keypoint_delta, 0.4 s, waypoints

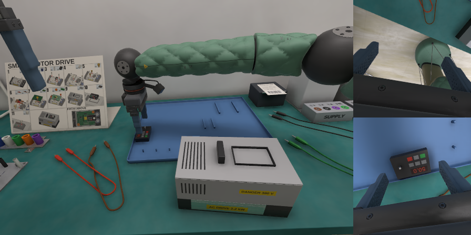R -149 335 519, 0 100 -1, -3 -1 -100, 88. L -256 68 216, 0 100 0, 99 0 16, 110. Camera 1251, -4 53 85, 100 7 0

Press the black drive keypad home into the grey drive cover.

R497504501498500501503501501 L500500499
